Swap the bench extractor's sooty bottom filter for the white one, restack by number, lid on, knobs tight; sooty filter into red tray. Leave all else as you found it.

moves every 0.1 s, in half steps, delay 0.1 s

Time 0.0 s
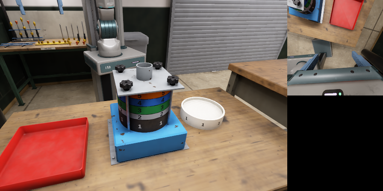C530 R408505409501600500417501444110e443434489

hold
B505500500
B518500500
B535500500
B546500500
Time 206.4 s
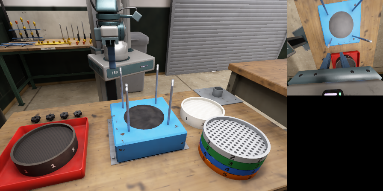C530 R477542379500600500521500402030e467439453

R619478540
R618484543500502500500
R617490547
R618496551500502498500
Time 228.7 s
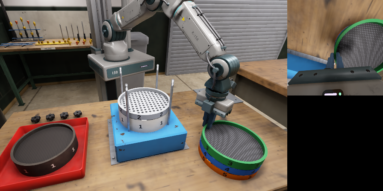C530 R560596363500600500564500423006e514490420

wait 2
R500480500
R500456500
R500422498498504499500
R496396501498510499500
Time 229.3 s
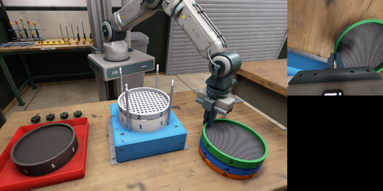C530 R560592363499600501564501423007e513488421

R491386504498512499500
R485388508498512499500e482436533
R478392510500512498500
R472394511500512498500
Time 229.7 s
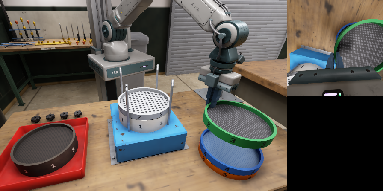C530 R558570364499600501557501418007e509475427

R461400516498512499500
R452404522498512500500
R441412529498512500500
R432422532498512499500
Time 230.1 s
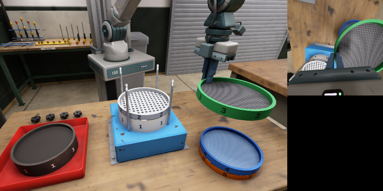C530 R551549368499600501550501413007e502462434

R420434536500512498500
R415446540500512498500
R410462543498512500500
R404476545498512500500
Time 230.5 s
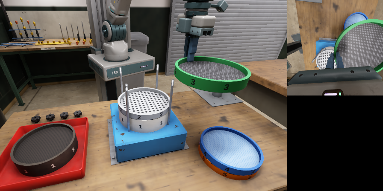C530 R534535376500600501542501409007e489448445

R403488547500512500500
R402498545498512499500
R404508545498512500500
R406516546498510500500
